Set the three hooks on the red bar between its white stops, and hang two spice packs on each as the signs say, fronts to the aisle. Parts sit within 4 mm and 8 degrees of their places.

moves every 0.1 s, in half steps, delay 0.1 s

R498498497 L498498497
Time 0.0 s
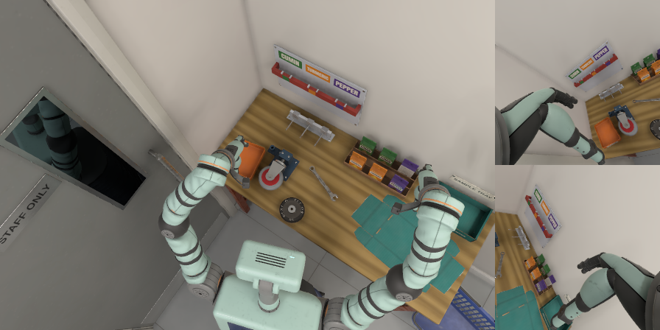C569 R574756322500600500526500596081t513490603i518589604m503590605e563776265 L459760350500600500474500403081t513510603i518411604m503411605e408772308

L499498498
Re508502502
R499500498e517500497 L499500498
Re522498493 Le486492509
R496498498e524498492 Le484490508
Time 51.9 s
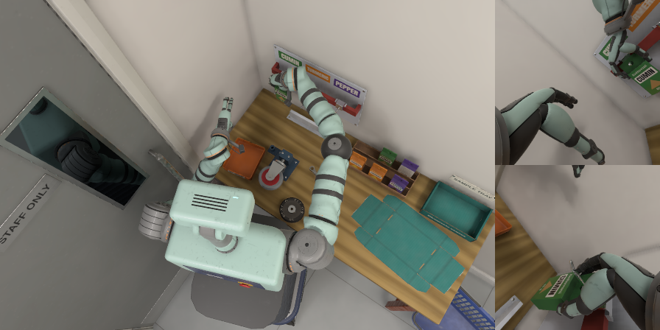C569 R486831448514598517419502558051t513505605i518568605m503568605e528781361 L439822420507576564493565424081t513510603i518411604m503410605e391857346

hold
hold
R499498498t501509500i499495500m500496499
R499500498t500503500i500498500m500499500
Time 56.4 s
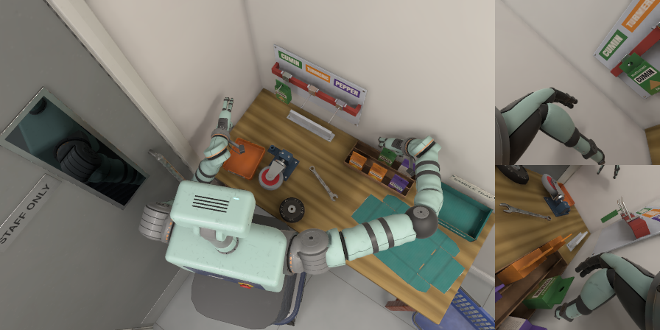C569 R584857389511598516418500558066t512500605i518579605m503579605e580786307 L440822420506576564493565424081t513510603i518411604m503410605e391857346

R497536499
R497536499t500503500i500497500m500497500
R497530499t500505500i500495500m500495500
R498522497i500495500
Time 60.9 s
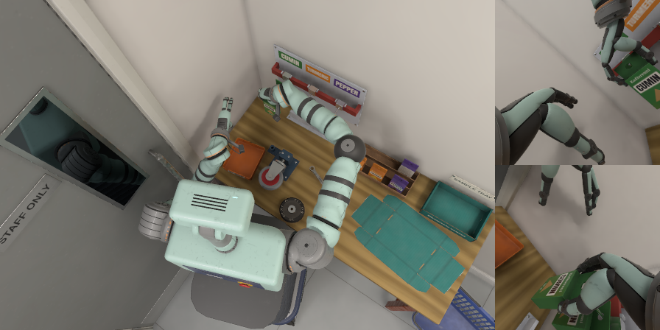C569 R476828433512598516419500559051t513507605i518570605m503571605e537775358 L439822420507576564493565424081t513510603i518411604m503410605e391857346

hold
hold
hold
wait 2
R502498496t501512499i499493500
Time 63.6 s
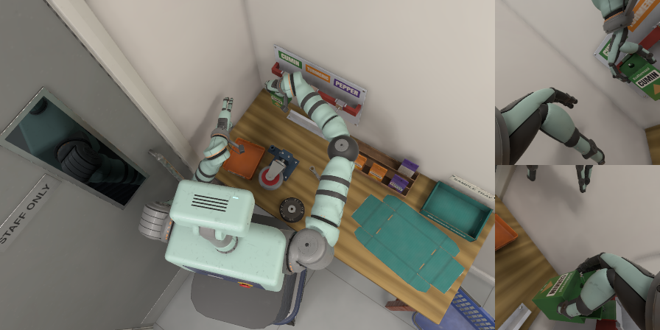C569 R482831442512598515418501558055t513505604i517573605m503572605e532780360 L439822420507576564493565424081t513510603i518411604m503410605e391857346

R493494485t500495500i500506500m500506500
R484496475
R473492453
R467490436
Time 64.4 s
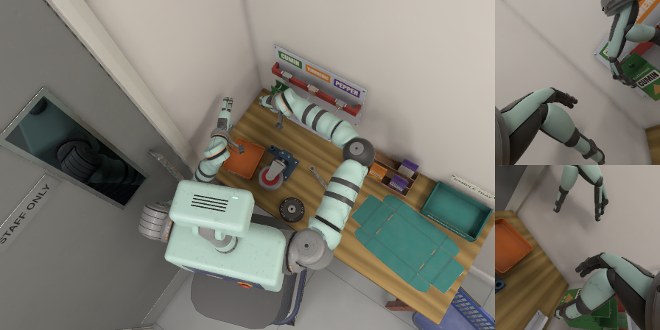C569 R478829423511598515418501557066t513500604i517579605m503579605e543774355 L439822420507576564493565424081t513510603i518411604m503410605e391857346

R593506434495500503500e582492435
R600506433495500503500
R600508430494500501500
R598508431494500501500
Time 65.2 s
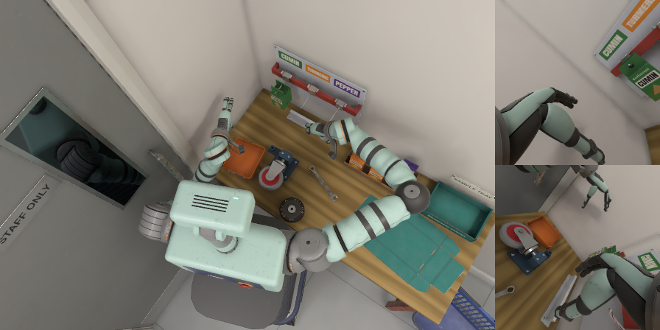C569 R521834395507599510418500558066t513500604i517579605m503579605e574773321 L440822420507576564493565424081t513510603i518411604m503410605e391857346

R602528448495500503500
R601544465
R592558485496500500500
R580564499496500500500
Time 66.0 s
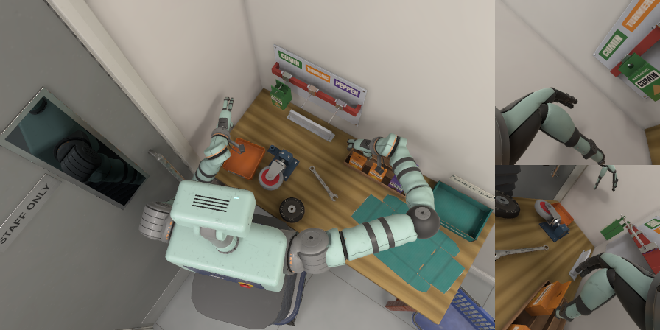C569 R556854386503600505418500557066t513500604i517579605m503579605e580782306 L440822420506576564493565424081t513510603i518411604m503410605e391857346

R500498500
hold
hold
hold
hold
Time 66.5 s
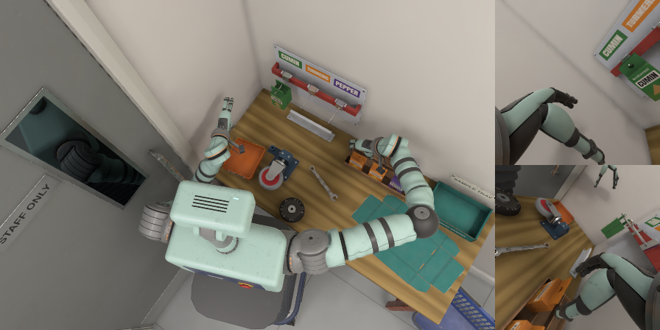C569 R557855387503600505418500557066t513500604i517579605m503579605e580783306 L440822420506576564493565424081t513510603i518411604m503410605e391857346

R496496498
R494496499
hold
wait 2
R496508498
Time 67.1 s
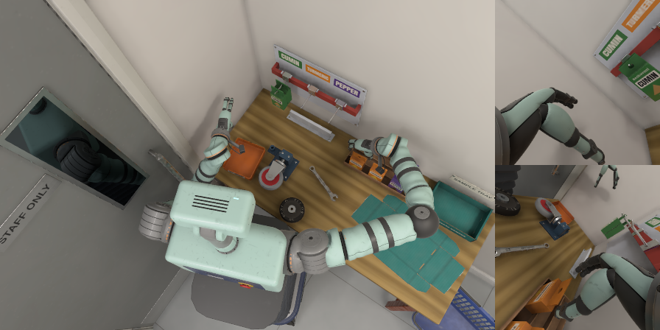C569 R556855387503600505418500557066t513500604i517579605m503579605e580783306 L440822420507576564493565424081t513510603i518411604m503410605e391857346

R496520498
R496530498499502498500
R497536499
R497538499
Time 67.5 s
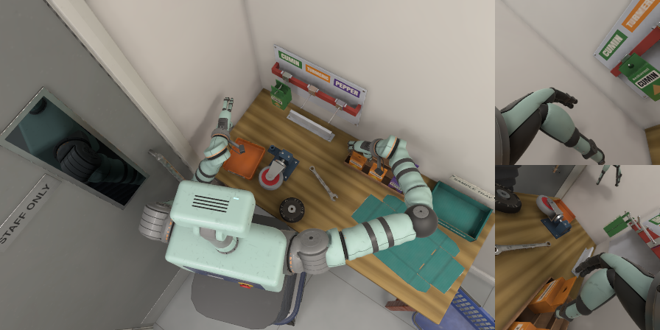C569 R556858387503600505418500558066t513500604i517579605m503579605e580786307 L440822420506576564493565424081t513510603i518411604m503410605e391857346

R496534498t500503500i500497500m501497500
R496528498t500505500i500495500m501495500
R499522498t500505500
R499510498t500505500i500495500m500495500
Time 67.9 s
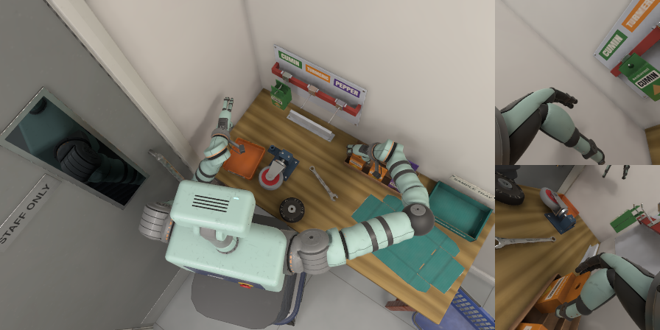C569 R556868387504600504419501558062t513502604i517576605m504576605e579790309 L440822420506576564493565424081t513510603i518411604m503410605e391857346

R496502498t500505500i500495500m500495500
Rt500505500i500495500m500495500
Rt499500500i501500500m499500500
Rt500505500i500498500m500499500
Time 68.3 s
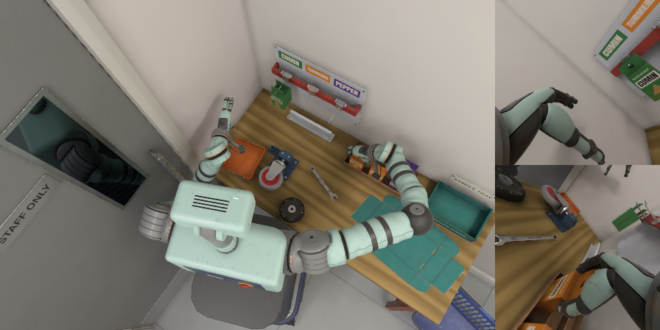C569 R556869387504600504419501558054t513505604i518572605m503572605e579791309 L440822420507576564493565424081t513510603i518411604m503410605e391857346

R499494498t500510500i500495500m500498500
R499492498t501513500i500492500m500496500
R497482499
R496466498t501512499i500491499m500495499
R495444496e503464493
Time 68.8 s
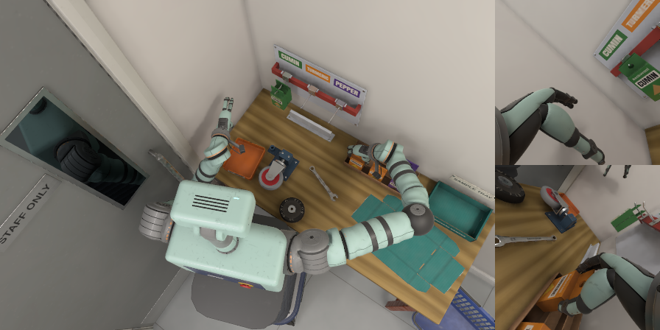C569 R556867387504600504419501558051t513508605i518571605m503572606e579790309 L440822420506576564493565424081t513510603i518411604m503410605e391857346

R495428496
R486428492i500493500
R472438489
R445456487
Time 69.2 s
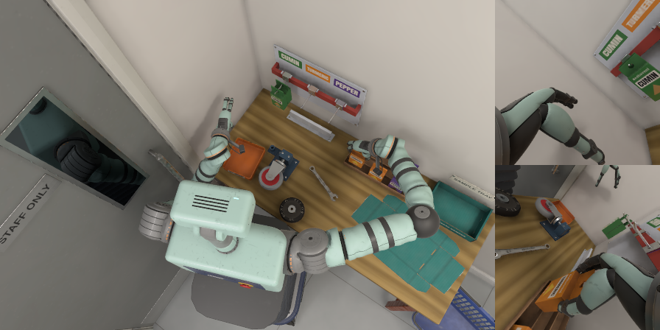C569 R554853386504600504419501558051t513507605i518571605m504571605e580782306 L440822420506576564493565424081t513510603i518411604m503410605e391857346

R420468489
R403464504
R396456523
R399448542
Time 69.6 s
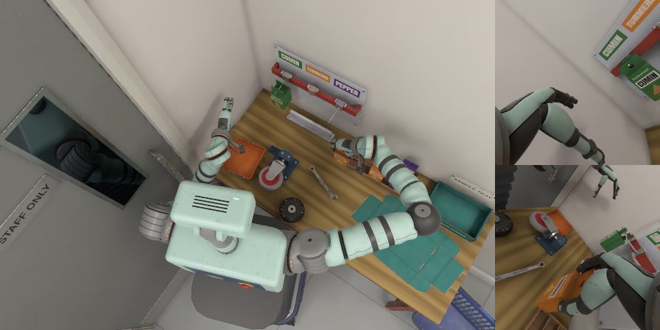C569 R536846385504600504419501558051t513507605i518571605m504571605e580777307 L440822420506576564493565424081t513510603i518411604m503410605e391857346

R407444556
R411442561
R412444562
R416454569
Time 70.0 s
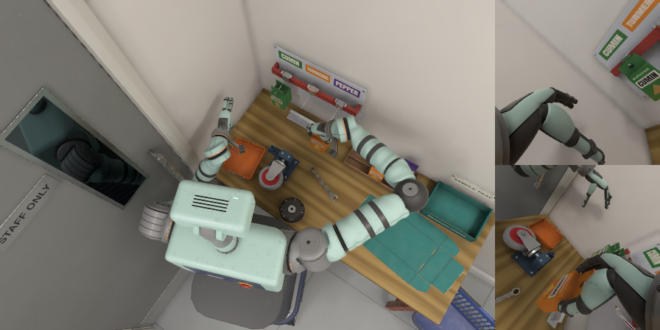C569 R516834398504600504419501558051t513507605i518571605m504571605e574774322 L440822420506576564493565424081t513510603i518411604m503410605e391857346

R425466573e443490583
R442478565
R459488552
R479494530
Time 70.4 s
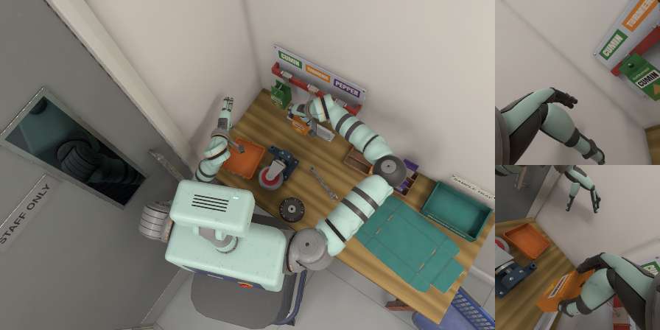C569 R501828413504600503419501558051t513507605i518571605m504571605e562772339 L439822420507576564493565424081t513510603i518411604m503410605e391857346

R493496511
hold
R501498497
hold
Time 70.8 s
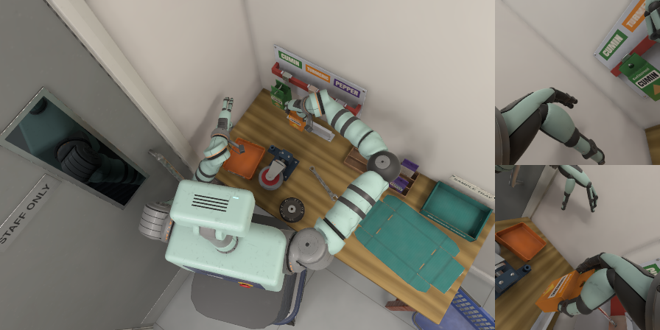C569 R499828416504600504419501558051t513507605i518571605m504571605e558773343 L439822420507576564493565424081t513510603i518411604m503410605e391857346

hold
hold
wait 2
R501496497
hold
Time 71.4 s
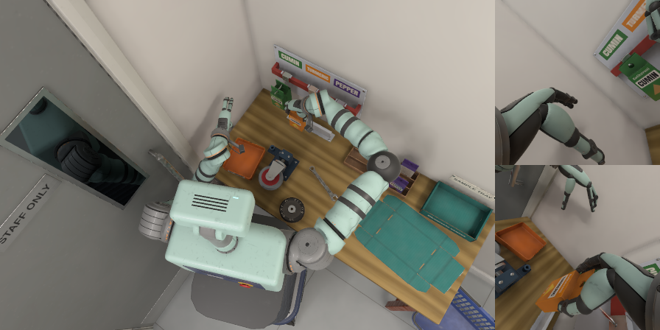C569 R499828416504600504419501558051t513507605i518571605m504571605e558773343 L439822420507576564493565424081t513510603i518411604m503410605e391857346

hold
hold
R504498507
R512498516
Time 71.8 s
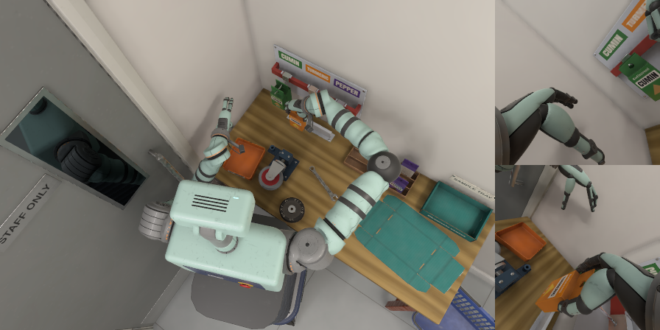C569 R500828416504600504419501558051t513507605i518571605m504571605e558773343 L439822420507576564493565424081t513510603i518411604m503410605e391857346

R516498521
R516502521
R514504519
R513504518i499492499
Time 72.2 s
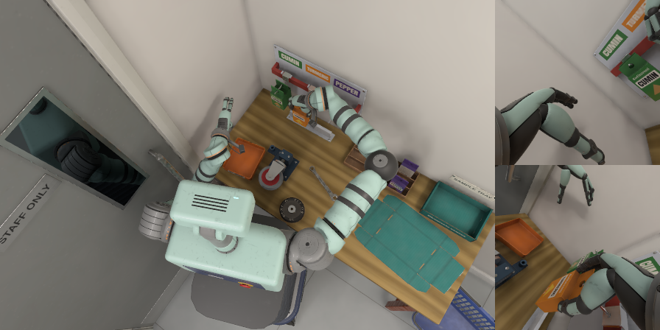C569 R503829421504600504418501558051t513507605i518571605m504571605e557775344 L439822420507576564493565424081t513510603i518411604m503410605e391857346

R514502519
R517498523
R519496526
R518498524
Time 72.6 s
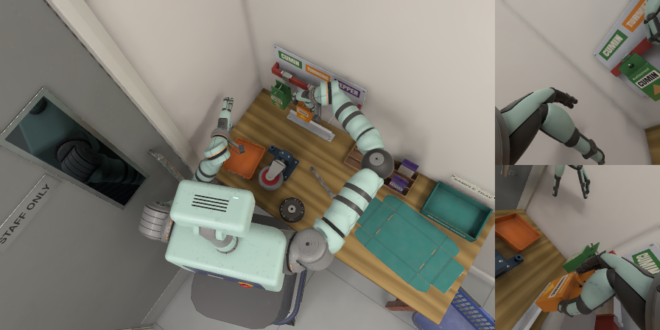C569 R507830426504600504419501558051t513507605i517571605m503571605e555777346 L439822420507576564493565424081t513510603i518411604m503410605e391857346

R513500518
R509502511
hold
hold
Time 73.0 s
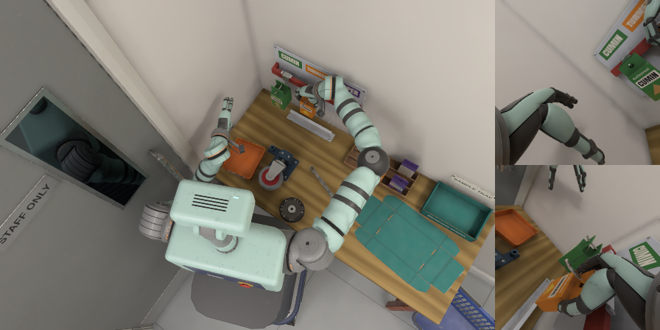C569 R510830431504600504419501558051t513507605i517571605m503571605e552778349 L439822420507576564493565424081t513510603i518411604m503410605e391857346

hold
R499498498t500506500i500496500m500498500
Rt499500500i500499500m500499500
Rt500499500i500501500m500501500
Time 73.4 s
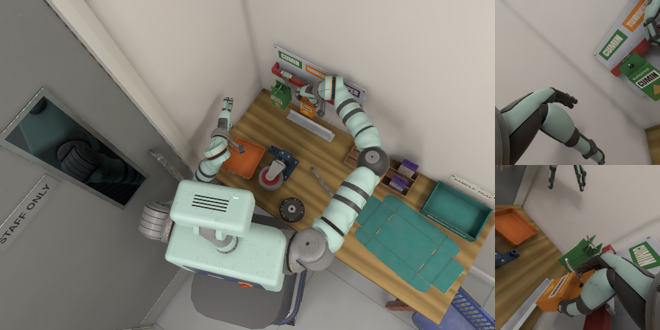C569 R510830431504600504419501558052t513507605i517571605m503571605e552779349 L439822420507576564493565424081t513510603i518411604m503410605e391857346

Rt500499500i500502500m500502500
R501496497t500498500i500503500m500503500
R500494496t500498500i500503500m500503500
R491494486t500494500i500506500m500506500
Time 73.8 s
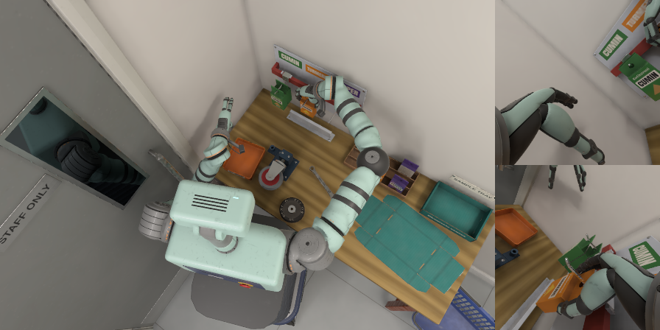C569 R510830431504600504419501558056t513505605i517573605m503574605e552779349 L439822420507576564493565424081t513510603i518411604m503410605e391857346

R481496474t500496500
R470494455m500503500
R460492440
R457492428
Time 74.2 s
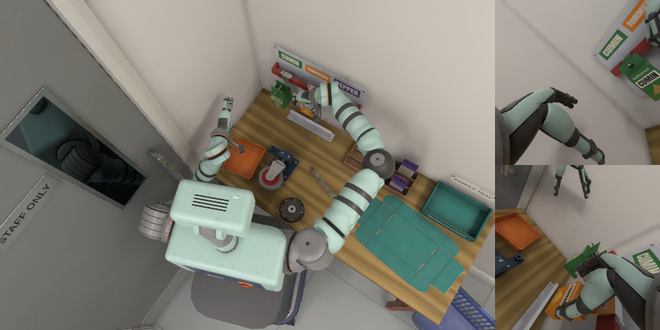C569 R506830424504600505419501558065t513500605i517579605m503578605e555777346 L439822420507576564493565424081t513510603i518411604m503410605e391857346

R463492426
R490496431
R521502435
R555508437
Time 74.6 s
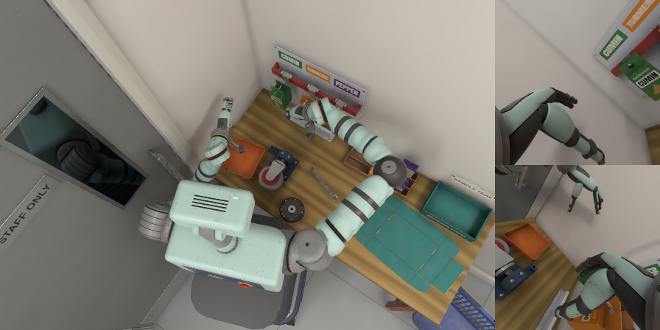C569 R501829409504600505419500558066t513500605i517579605m503578605e562772339 L439822420507576564493565424081t513510603i518411604m503410605e391857346

R581510437
R593512434
R597514432
R599516436
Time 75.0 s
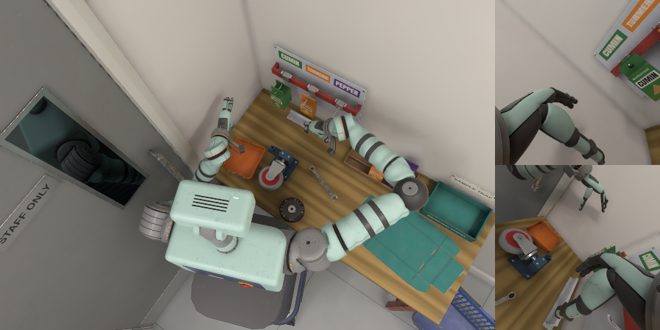C569 R519832395504600505419500558066t513500605i517579605m503578605e573772323 L440822420507576564493565424081t513510603i518411604m503410605e391857346

R599518440
R599526447
R599534454
R599542462
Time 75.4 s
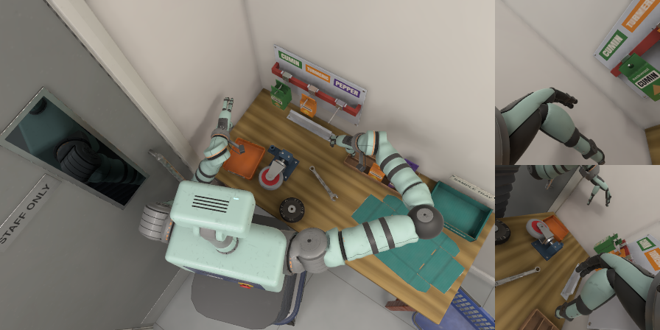C569 R541838383503600505419500558066t513500605i517579605m503578605e580773304 L440822420507576564493565424081t513510603i518411604m503410605e391857346

R599546469
R596548473500502500500
R588546475
R572538479
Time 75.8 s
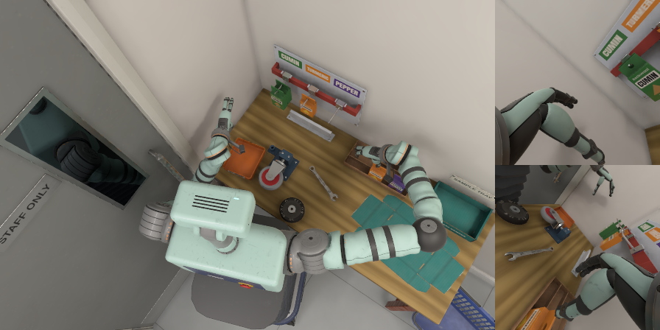C569 R563849376503600505419499559066t513500605i517579605m503578605e581776296 L440822420507576564493565424081t513510603i518411604m503410605e391857346

R550526485
R528514492
R510502496
R501498497
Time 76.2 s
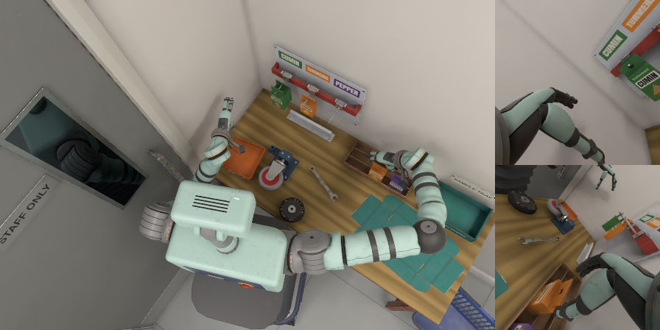C569 R573855374503600505419500559066t513500605i517579605m503578605e582780295 L440822420507576564493565424081t513510603i518411604m503410605e391857346

hold
hold
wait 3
R496494500
hold
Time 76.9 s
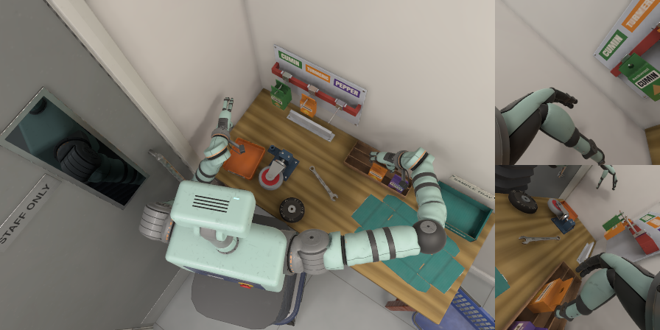C569 R574855374503600504419500559066t513500605i517579605m503578605e582780295 L440822420506576564493565424081t513510603i518411604m503410605e391857346

hold
hold
R497508499e498500508
R497522499500498500500
R497530499
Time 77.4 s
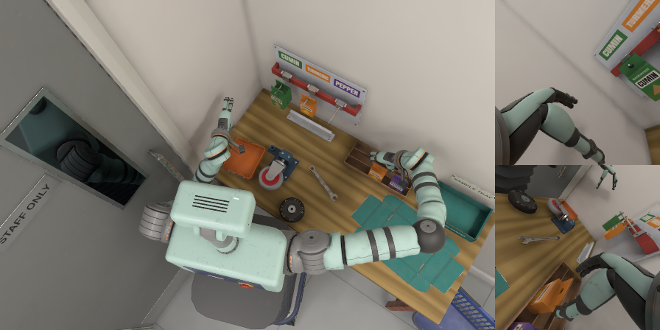C569 R573855374503600504419500559066t513500605i517579605m503578605e582780296 L440822420506576564493565424081t513510603i518411604m503410605e391857346

R497536499
R498538501
R497536502502498499500t500503500i501496500m500497500
R497528499t500505500i501494500m500495500
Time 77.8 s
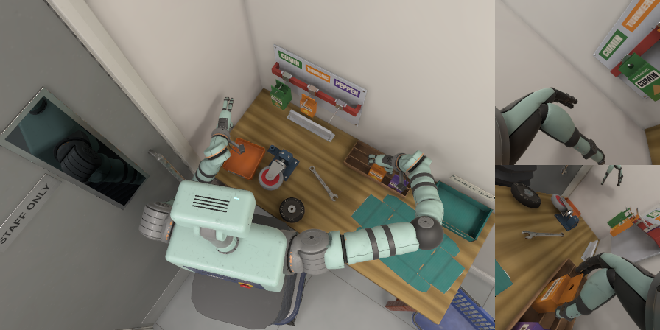C569 R573864374503600504418500558066t513500605i517579605m503578605e582784299 L440822420506576564493565424081t513510603i518411604m503410605e391857346

R496522498i500494500m500495500
R497510499499500498500t500505500i500493500m500495500
R497500499t500504500i500494500m500495500
Rt500504500i500498500m500495500
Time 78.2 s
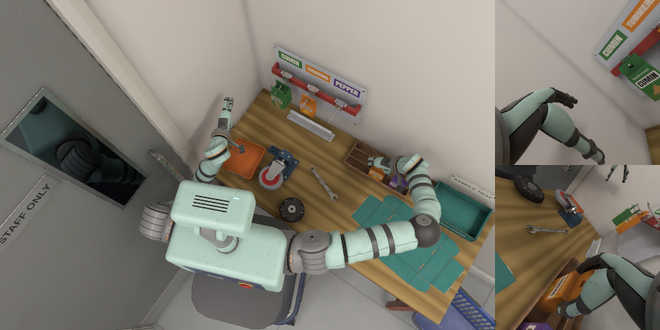C569 R573869374503600505418500557055t513505605i518572605m503573605e582787300 L440822420507576564493565424081t513510603i518411604m503410605e391857346

Rt500499500i500500501m500495500
Rt500504500i500497500m500499500
Rt500509500i500493500m500499500
R497494499t500514499i500491499m500498499
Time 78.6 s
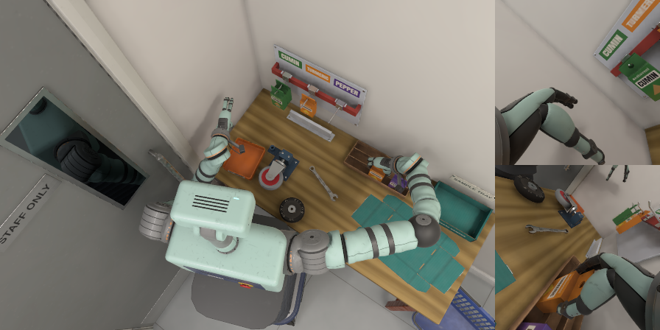C569 R573869374504600504418500557054t513504604i518571606m503570605e582787301 L440822420506576564493565424081t513510603i518411604m503410605e391857346

hold
R497490499t501513499m500496499
R499482498i499491500m500495500
R498468497
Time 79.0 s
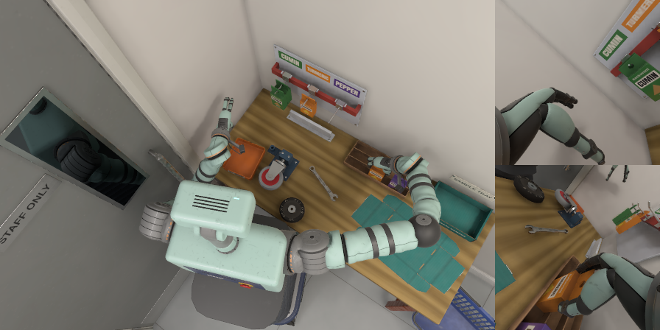C569 R573869374504600504418501557051t512507604i518570605m503571605e582787300 L440822420506576564493565424081t513510603i518411604m503410605e391857346

R495448496
R495432496
R489430493
R476438489
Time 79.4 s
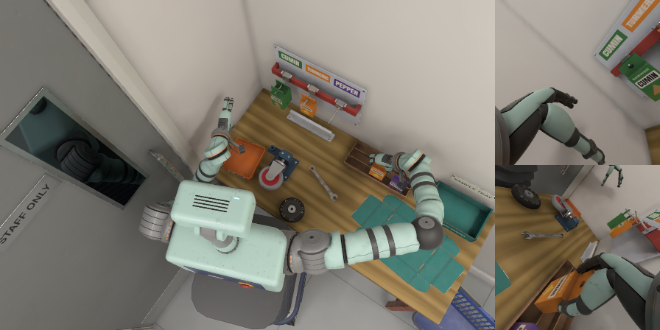C569 R573859374504600505418501557051t513507604i517570606m503570605e582781297 L440822420506576564493565424081t513510603i518411604m503410605e391857346

R454454487
R432470489
R410474500
R397468513
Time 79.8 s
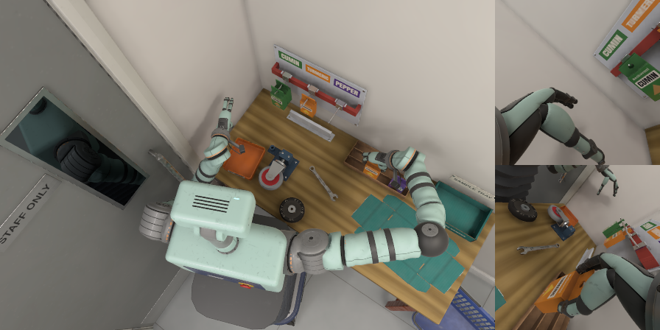C569 R564849372504600505418501557051t513506604i517570606m503570605e582775293 L440822420506576564493565424081t513510603i518411604m503410605e391857346

R398462533
R405460552
R408458560
R409458562e482494577
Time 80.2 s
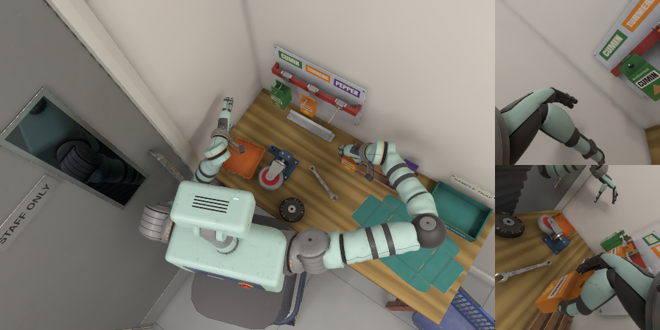C569 R542842379504600504418501557051t513506604i517570606m503570605e581774300 L440822420506576564493565424081t513510603i518411604m503410605e391857346

R409458562
R409458562
R410462564
R413466569
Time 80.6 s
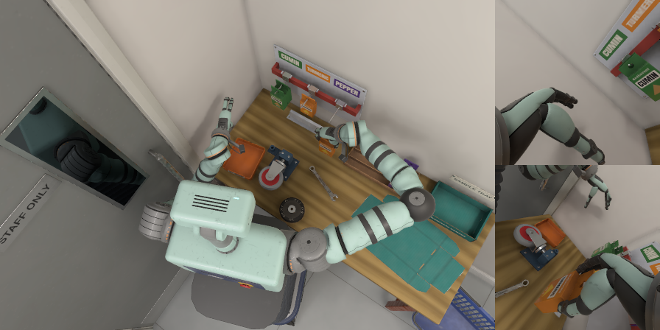C569 R523834393504600504418501557051t513506604i517570606m503570605e575773318 L440822420506576564493565424081t513510603i518411604m503410605e391857346

R419474574
R428480573
R444488561503502501500
R460494546
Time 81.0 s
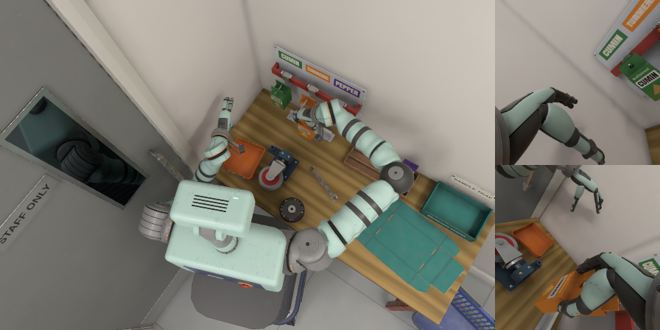C569 R505828409504600504418501557051t513506604i517570606m503570605e564773337 L439822420506576564493565424081t513510603i518411604m503410605e391857346

R478496525
R493496507
hold
hold
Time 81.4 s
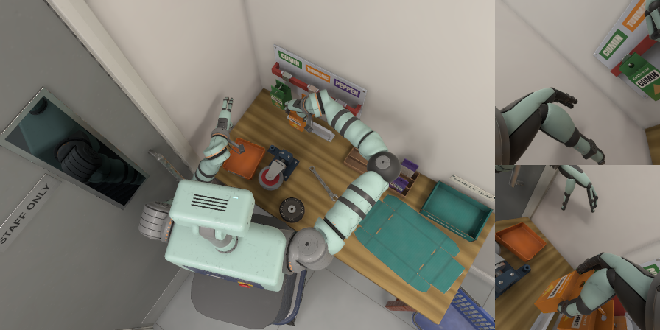C569 R499828416504600504418501558051t513506604i517570606m503570605e558773343 L439822420507576564493565424081t513510603i518411604m503410605e391857346

hold
hold
hold
R499498498
R502498503
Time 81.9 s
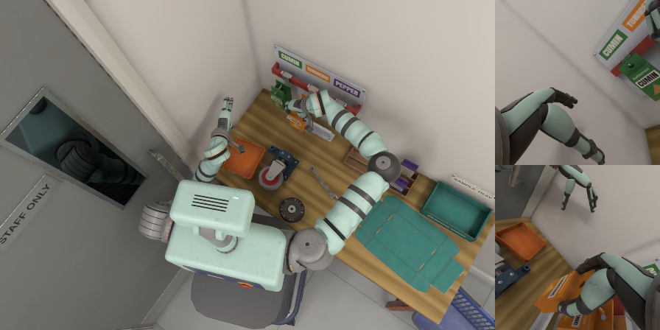C569 R499828416504600505418500558051t513506604i517570606m503570605e559774343 L439822420507576564493565424081t513510603i518411604m503410605e391857346

R507498512500498500500
R513498520
R515502524
R514504522
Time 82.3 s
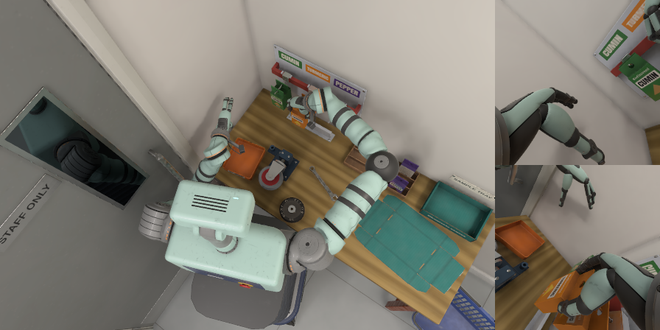C569 R501828419503600504418500557051t513506604i517570606m503570605e558775344 L439822420507576564493565424081t513510603i518411604m503410605e391857346

R514504519
R512504516
R509506511
R504504507502500499500t499513499
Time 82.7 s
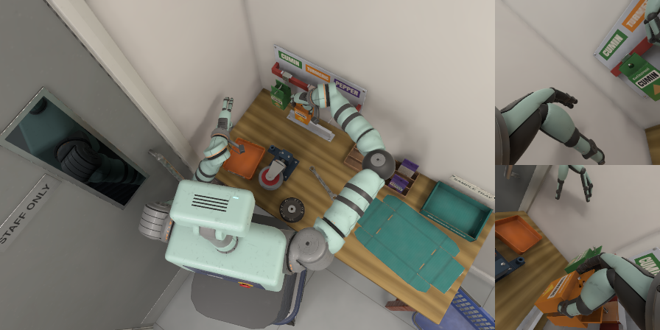C569 R505830424503600504418500557051t513506604i517570606m503570605e556777346 L439822420507576564493565424081t513510603i518411604m503410605e391857346

R501500502
hold
hold
hold
hold
